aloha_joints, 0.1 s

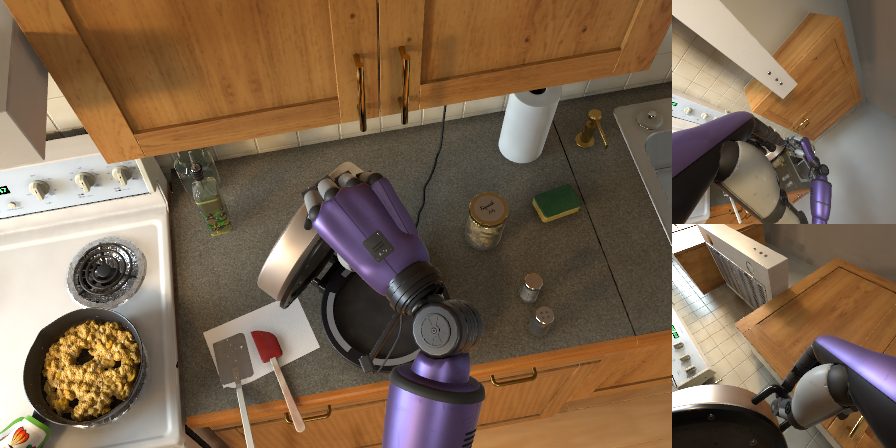R joints 35 22 18 82 74 -56 -65, 995 -575 451, 78 20 -59, 46 44 77, 0, tips 27 69 217, 29 95 217, 12 78 109, -18 75 98, -39 73 89. L joints 38 25 -17 131 71 -66 82, 582 14 671, -24 -96 -17, -97 23 4, 168, tips 26 18 216, 37 -182 218, 7 -183 219, -22 -184 213, -49 -181 180. Torso joints 743. Camera 359 -567 1533, 48 -2 -88, -16 -98 -7
[0.657, 0.436, -0.299, 2.292, 1.246, -1.147, 1.436, 1.00, 0.026, 0.018, 0.216, 0.037, -0.182, 0.218, 0.007, -0.183, 0.219, -0.022, -0.184, 0.213, -0.049, -0.181, 0.180, 0.603, 0.390, 0.322, 1.440, 1.284, -0.975, -1.140, 0.00, 0.027, 0.069, 0.217, 0.029, 0.095, 0.217, 0.012, 0.078, 0.109, -0.018, 0.075, 0.098, -0.039, 0.073, 0.089, 0.743]

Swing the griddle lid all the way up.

[0.657, 0.436, -0.299, 2.292, 1.248, -1.147, 1.435, 1.00, 0.026, 0.018, 0.216, 0.037, -0.182, 0.218, 0.007, -0.183, 0.219, -0.022, -0.184, 0.213, -0.049, -0.181, 0.180, 0.648, 0.344, 0.278, 1.403, 1.246, -0.915, -1.155, 0.00, 0.028, 0.086, 0.211, 0.031, 0.085, 0.214, 0.011, 0.078, 0.110, -0.018, 0.076, 0.097, -0.038, 0.073, 0.089, 0.744]
